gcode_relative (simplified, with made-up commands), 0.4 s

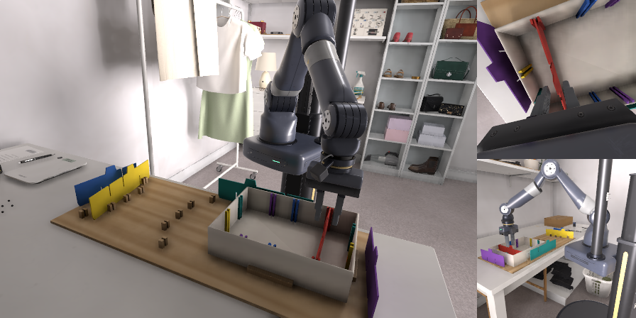R 415 405 111, 0 0 -100, 33 -94 0, 28. Base. Camera 955 624 452, -68 -64 -36, -69 72 4

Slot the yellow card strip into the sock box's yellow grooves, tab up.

G91 G1 X10.8 Y-35.5 Z16.5 A0.0 B0.0 C0.8 S27.8
